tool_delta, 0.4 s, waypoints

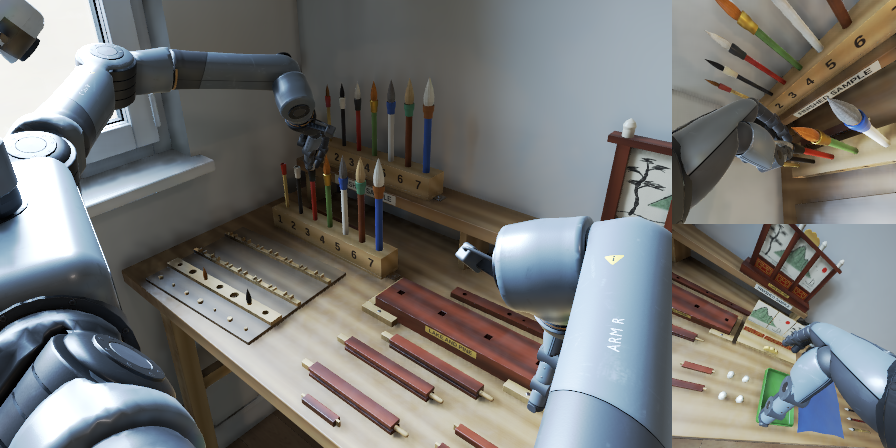R 239 448 437, 0 100 0, 87 0 50, 96, tips 17 -13 122, 29 106 123, 6 107 125, -18 107 121. L -81 507 1184, -23 96 13, -44 2 -90, 0, tips 16 -40 122, 25 -60 124, 6 -51 122, -14 -43 57. Base. Camera 711, -2 49 87, 100 5 0

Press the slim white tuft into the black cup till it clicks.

R501501501500500500500t500500500 L503500520499500500500t506467482i498522491m500511494r500500500 B500500500
